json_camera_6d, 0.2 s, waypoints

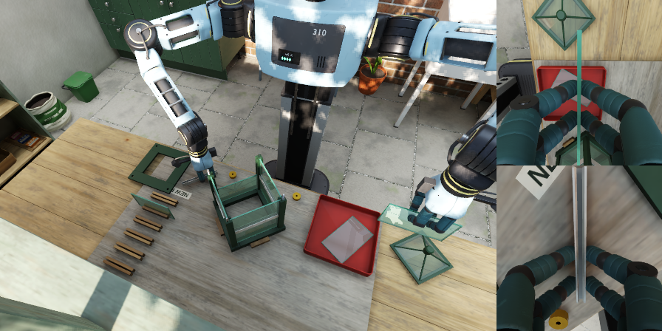R -148 34 951, 5 59 81, -38 -74 56, 4, tips 19 -9 130, 19 12 130, -19 12 130, -19 -9 131. L 374 112 578, 5 59 80, -39 75 -53, 0, tips 18 6 131, 19 -6 131, -19 -6 130, -19 6 130. Camera 810, -5 -59 -80
{"right": {"position": [-0.148, 0.034, 0.951], "rotation": [-0.925, 0.334, -0.182, -0.377, -0.737, 0.562], "gripper": 0.004, "thumb": [0.019, -0.009, 0.130], "index": [0.019, 0.012, 0.130], "middle": [-0.019, 0.012, 0.130], "ring": [-0.019, -0.009, 0.131]}, "left": {"position": [0.374, 0.112, 0.578], "rotation": [0.920, 0.288, -0.267, -0.390, 0.751, -0.533], "gripper": 0.000, "thumb": [0.018, 0.006, 0.131], "index": [0.019, -0.006, 0.131], "middle": [-0.019, -0.006, 0.130], "ring": [-0.019, 0.006, 0.130]}}

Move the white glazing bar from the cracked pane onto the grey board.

{"right": {"position": [-0.148, 0.040, 0.959], "rotation": [-0.925, 0.331, -0.185, -0.376, -0.735, 0.565], "gripper": 0.000, "thumb": [0.019, 0.004, 0.124], "index": [0.019, -0.011, 0.118], "middle": [-0.019, -0.011, 0.118], "ring": [-0.019, 0.014, 0.118]}, "left": {"position": [0.374, 0.112, 0.578], "rotation": [0.920, 0.288, -0.266, -0.390, 0.751, -0.533], "gripper": 0.000, "thumb": [0.018, -0.018, 0.116], "index": [0.019, 0.031, 0.102], "middle": [-0.019, 0.027, 0.106], "ring": [-0.019, -0.027, 0.105]}}
